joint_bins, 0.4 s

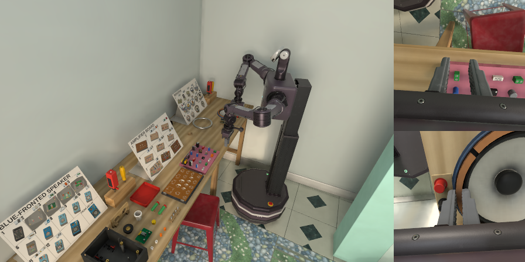R joints 109 53 -125 137 -68 -7 -83, 311 -195 906, 1 0 -100, 95 -30 1, 8. L joints 119 67 -130 128 -73 1 -51, 363 279 930, 0 0 -100, 30 95 -1, 26. Torso joints 744. Base. Camera 376 1658 1964, 12 -82 -57, -99 -16 3

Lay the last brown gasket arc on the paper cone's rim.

129 128 129 128 127 129 128 43 128 128 128 128 128 128 128 61 128 128 128 128
